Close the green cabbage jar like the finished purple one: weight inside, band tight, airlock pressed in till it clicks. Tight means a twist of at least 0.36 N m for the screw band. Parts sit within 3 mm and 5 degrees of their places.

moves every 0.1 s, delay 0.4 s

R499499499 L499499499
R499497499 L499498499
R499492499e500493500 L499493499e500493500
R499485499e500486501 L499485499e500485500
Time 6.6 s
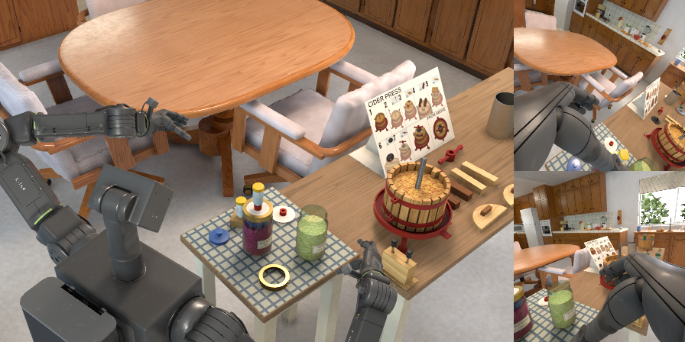C539 R556787517453562563561471573080t513490603i518589604m503590605r489590602l476588586e532812419 L450733578585551510519487403081t513510603i518411604m503411605r489410602l476412586e343716536

R499478499e500478501 L499477499e500478500
R499472499e502474501 L499471499e501474500
R499469499e503472501 L499469499e501473499
R499471500e502473501 L499471499e501474499
R499473500e501475501 L499474499e500475500
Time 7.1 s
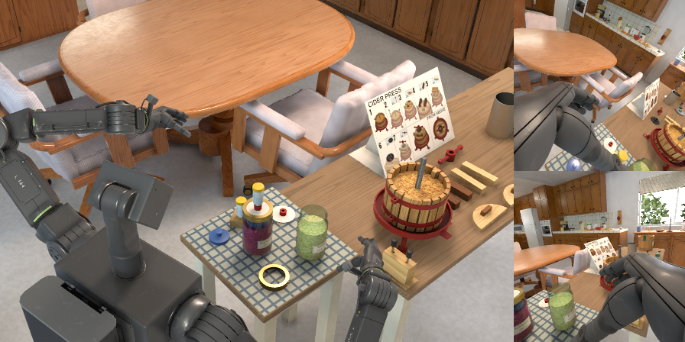C539 R556783517453562563561471573080t513490603i518589604m503590605r489590602l476588586e532808419 L450729577585551509519487403081t513510603i518411604m503411605r489410602l476412586e343712536

R499474499e500475501 L499475499e500475500
R499475499e500475500 L499475499e500475500
R499476499e499476500 L499476499e500475501
R500475499e500475500 L499475499e500475501
R500475499e500475501 L499475499e500475501
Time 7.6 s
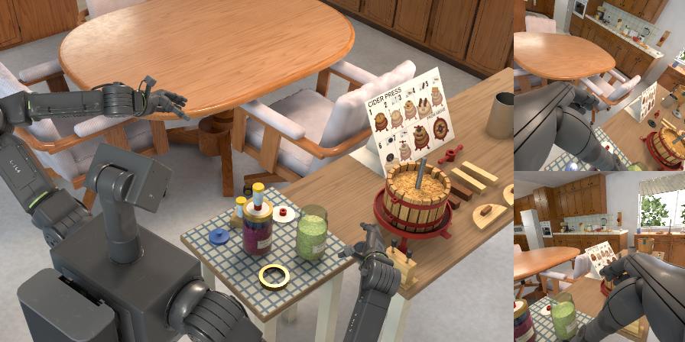C539 R556770517453562563561471573080t513490603i518589604m503590605r489590602l476588586e533796420 L450716577585551509519487403081t513510603i518411604m503411605r489410602l476412586e343700536

R499475499e500475500 L499475499e500475500
R499475499e500476500 L499475499e500475500
R499476499e500476500 L499476499e500475500
R499479499e498477500 L499479499e500476501
R499485499e497482500 L499485499e500481502
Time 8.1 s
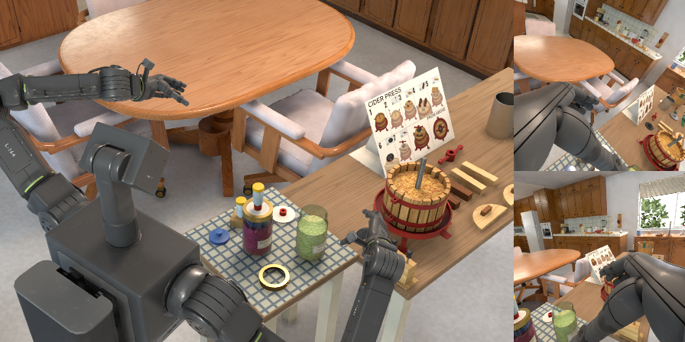C539 R557759517453562563561471573080t513490603i518589604m503590605r489590602l476588586e533784420 L450705577585551509519487403081t513510603i518411604m503411605r489410602l476412586e343689536

hold
hold
hold
hold
hold
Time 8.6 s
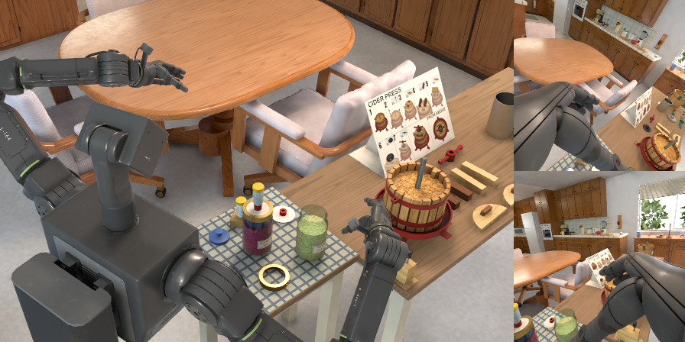C539 R556751517453562563561471573080t513490603i518589604m503590605r489590602l476588586e532776419 L450697577585551510519487403081t513510603i518411604m503411605r489410602l476412586e343680536

hold
B501503495
B505510484
B510520469
B515529455
R497499505 B518536444
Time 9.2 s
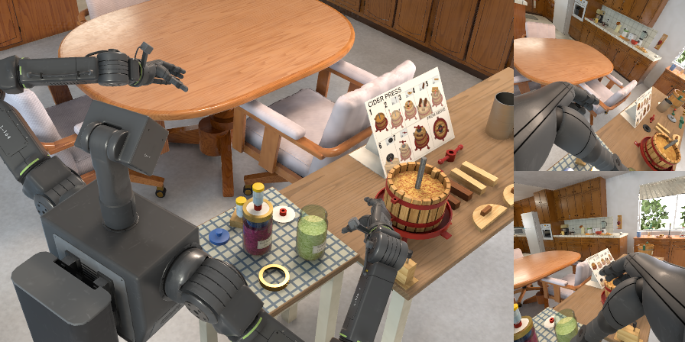C539 R557751517453562563562471573080t513490603i518589604m503590605r489590602l476588586e532776419 L450697577585551509519487403081t513510603i518411604m503411605r489410602l476412586e343680537

B522541436
B524545430
B525546426
B524545427
B523543431
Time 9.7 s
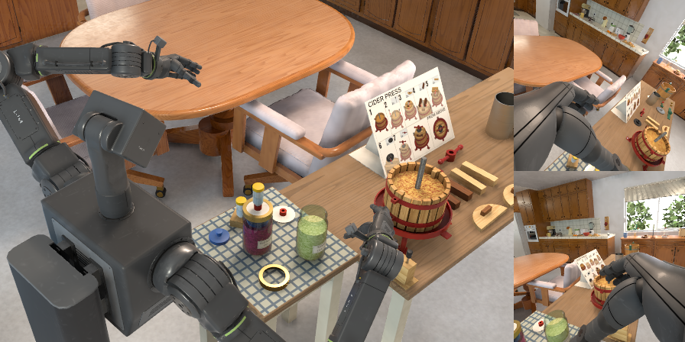C539 R558751510464562570572471563080t513490603i518589604m503590605r489590602l476588586e517776417 L462697586586551496504487401081t513510603i518411604m503411605r489410602l476412586e352680566

B521539438
B517533448
B513525460
B508517474
B504507489
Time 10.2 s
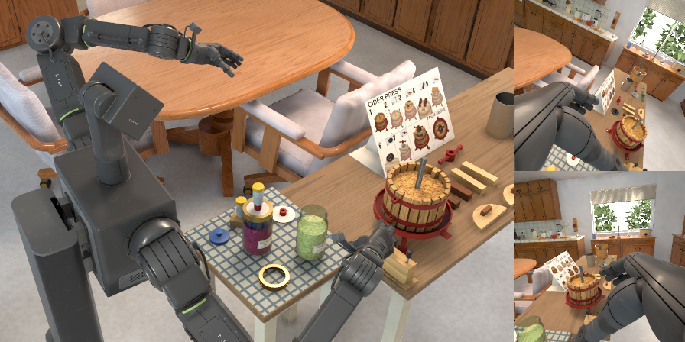C539 R559751498483562577586471542080t513490603i518589604m503590605r489590602l476588586e495776419 L486697597582551474477487404081t513510603i518411604m503411605r489410602l476412586e374680606

hold
hold
hold
hold
hold
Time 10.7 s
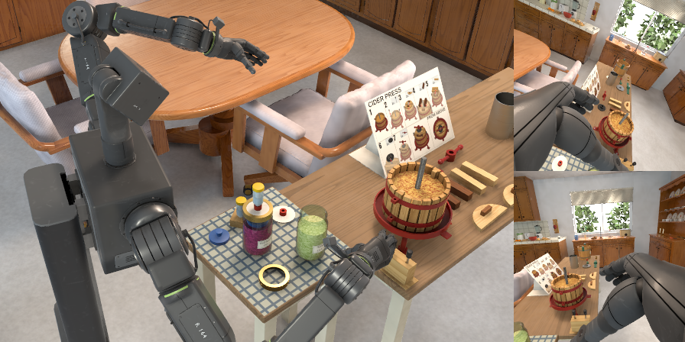C539 R558751494491562578590471533080t513490603i518589604m503590605r489590602l476588586e488776421 L497697600578551465467487406081t513510603i518411604m503411605r489410602l476412586e384680617

hold
hold
hold
hold
Li499500500m500504500r500501500
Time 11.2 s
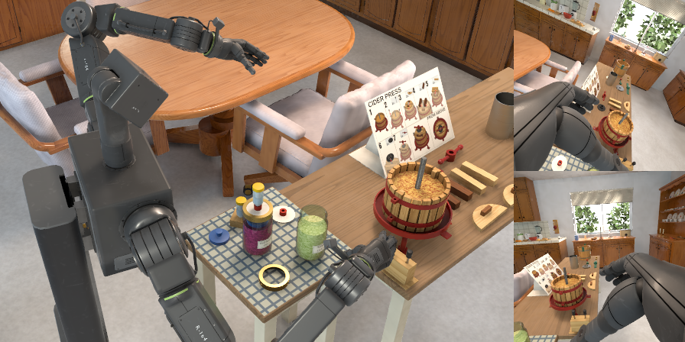C539 R558751493491562578590471533080t513490603i518589604m503590605r489590602l476588586e488776421 L497697599578551465467487406081t513510603i518411604m503411605r489410602l476412586e384680617

Li498500500m500524497r500515501l500505502
Li496500500m501545480r500540492l502528506
Li496500500m501545466r502553468l506550491
Lm501527462r502538454l506548467
Lm500509476l502526462
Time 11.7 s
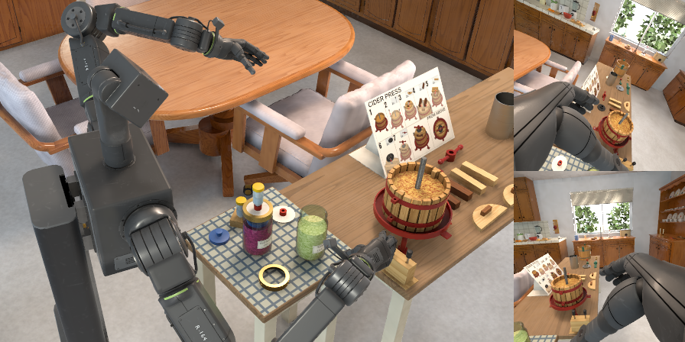C539 R558751493491562578590471533080t513490603i518589604m503590605r489590602l476588586e488776421 L497697599579551465467487406081t513510603i517411604m503413605r489411602l476412586e384680617

Lm501502490l501505475
Lm501501497l501499490
L498501500500501500500t500498501i500502501r500500498l501499496
L495513501504506500500t500493501i500508501m500500499
L492528502508512500500t500489501i500512501l500500499
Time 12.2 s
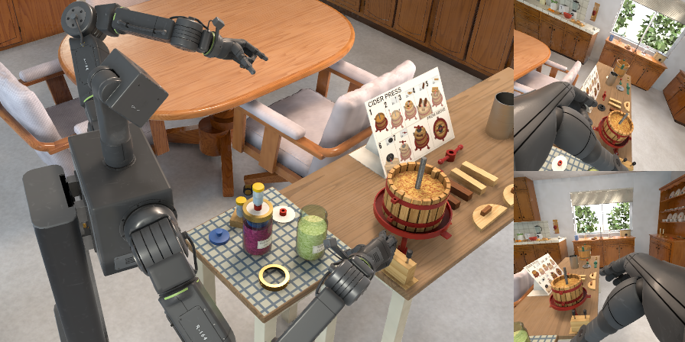C539 R558751493491562578590471533080t513490603i518589604m503590605r489590602l476588586e488776421 L497697599578551465467487406060t513511603i513412604m505463564r491466558l482468557e384680617

L489538503511516500500t500488501i500512500
L488542504512518500500i500511500
L488543503512519500500i500511500
L488543502512519500500t500496498i500510500
L489543502513519500500t500492499i500504500
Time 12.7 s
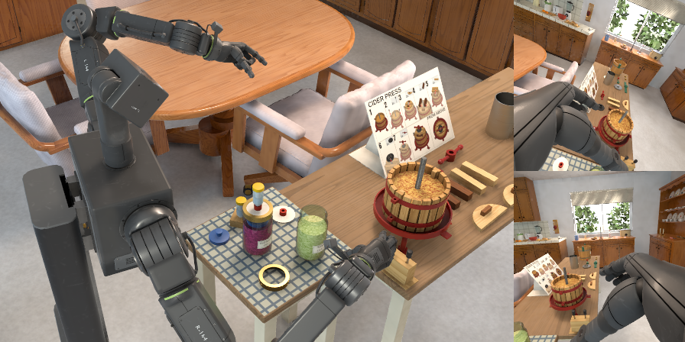C539 R558751493491562578590471533080t513490603i518589604m503590605r489590602l476588586e488776421 L495703599575554462459492409048t513503604i513423606m505464562r491466555l482467550e381689622

L490543500513519501500t500490500i500503500e516615512
L490544499513520501500t500497500i500505499e514608499
L489544501512519501500t501482497i502522494m500500498r500500499l501500498
L488544502512518500500t500498500i499500500m500500501r501500500l501500500
L488543501513518500500t500491499i500504500m500500501
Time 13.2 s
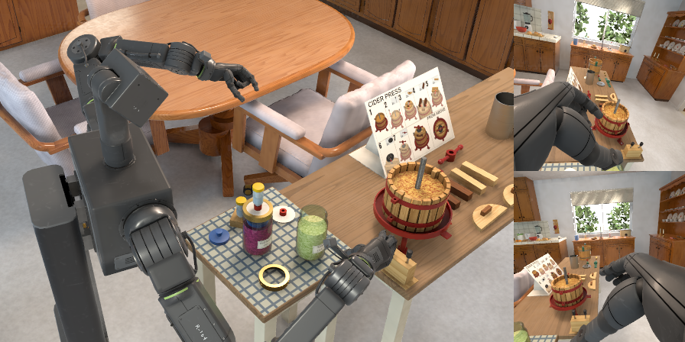C539 R558751493491562578590471533080t513490603i518589604m503590605r489590602l476588586e488776421 L490723601563562453435508424029t513491604i513436606m505464562r491466555l482467550e381727631

L489543501513519500500t499504501i499488502m500500501r500500501
L489543501513519500500
L490543502513519501500
L490543501513519501500
L490543501513519501500
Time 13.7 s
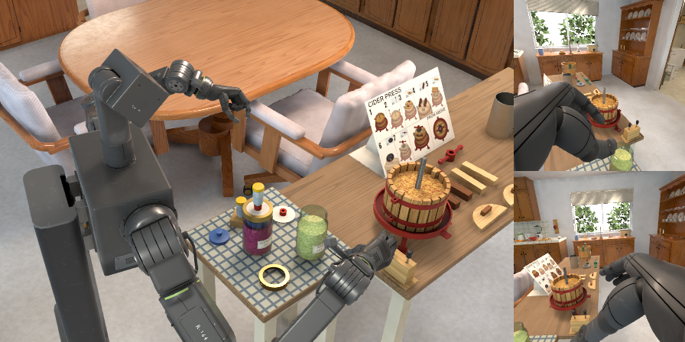C539 R558751493491562578590471533080t513490603i518589604m503590605r489590602l476588586e488776421 L485743601548572450416519449014t513480604i513444605m505464563r492466555l483467550e380756624

L490543501513519500500
L490543501513519500500
L490543501513519500500
L490543501512519500500
L490543500512519500500
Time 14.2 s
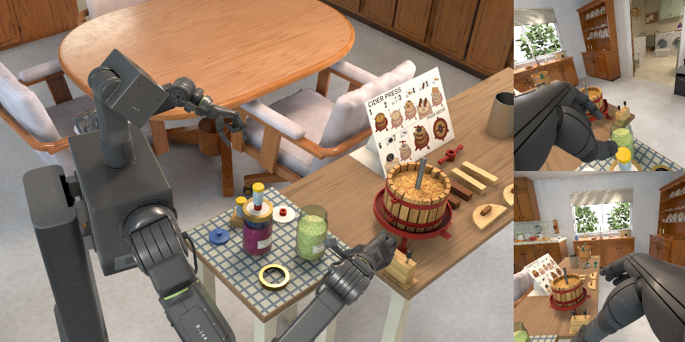C539 R558751493491562578590471533080t513490603i518589604m503590605r489590602l476588586e489776421 L481763602532582453405525480021t513484605i513437605m505464562r492466556l483467550e375763618

L490544500513519500500
L490544500513519501500
L490544500513519501500
L491543500513518500500
L491543500513518500500
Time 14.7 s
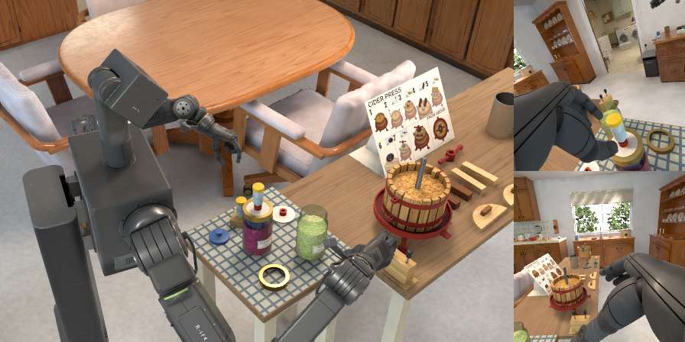C539 R558751493491562578590471533080t513490603i518589604m503590605r489590602l476588586e489776421 L476783602519590462404526513021t513484605i513437605m505464562r492466556l483467550e374766615

L491543500513519500500
L491544500513519500500
L492544500513519500500
L492544500513518500500
L493544500513519500500
